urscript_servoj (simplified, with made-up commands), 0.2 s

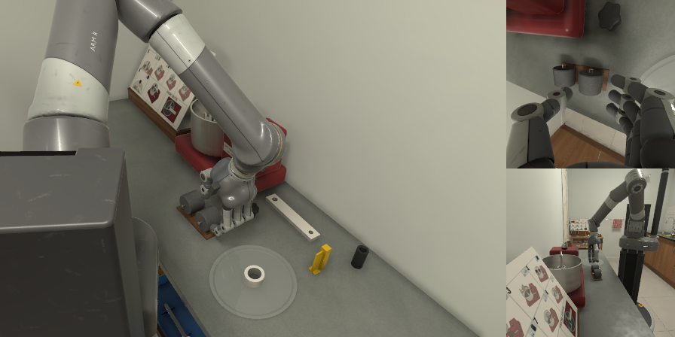R joints -3 48 -73 139 57 86 -3, 325 -247 97, 37 20 -91, -79 -45 -42, 65, tips 0 -45 176, 30 43 178, 0 43 178, -30 43 178. Torso joints 799. Base. Camera -336 -137 691, 79 -23 -57, -20 -97 12
servoj([-0.0477, 0.8455, -1.2708, 2.4340, 0.9935, 1.4961, -0.0600])
rq_move(146)
set_thumb([0.000, -0.045, 0.176])
set_index([0.030, 0.043, 0.178])
set_middle([0.000, 0.043, 0.178])
set_ring([-0.030, 0.043, 0.178])
set_torso([0.799])
set_base([0.000, 0.000, 0.0000])

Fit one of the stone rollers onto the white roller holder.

servoj([-0.0246, 0.8839, -1.2093, 2.4254, 1.0467, 1.4957, -0.0733])
rq_move(145)
set_thumb([0.000, -0.046, 0.176])
set_middle([0.000, 0.044, 0.178])
set_base([0.000, 0.000, 0.0001])
